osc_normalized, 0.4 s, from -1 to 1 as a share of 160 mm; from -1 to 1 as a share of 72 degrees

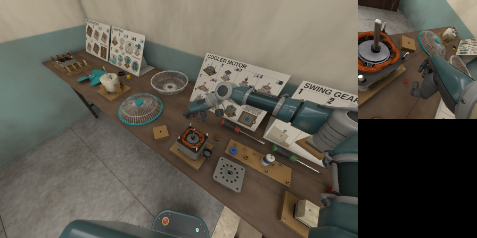R 543 19 69, -1 1 -100, 3 100 1, 16, tips 17 25 106, 17 69 107, 6 44 74, -10 40 66, -22 39 59. Base. Camera 130 13 560, 63 13 -76, 20 -98 0

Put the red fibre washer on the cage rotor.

[-0.002, 0.002, -0.091, 0.000, 0.000, 0.000, 0.63, 0.000, 0.000, 0.000, 0.000, 0.000, 0.000, 0.000, 0.000, 0.000, 0.000, 0.000, 0.000, 0.000, 0.000, 0.000, 0.000, 0.000, 0.000]
